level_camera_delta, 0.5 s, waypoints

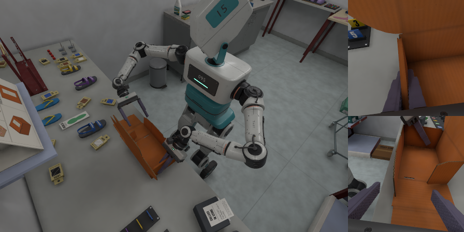R -169 852 684, 53 53 -66, -78 0 -63, 113. L -24 875 374, -52 74 -43, -64 0 77, 9. Base. Camera 1730, 5 76 65, 100 -6 0

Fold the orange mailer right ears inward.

R494526460500506500461 L500500500500500500491 B500500500
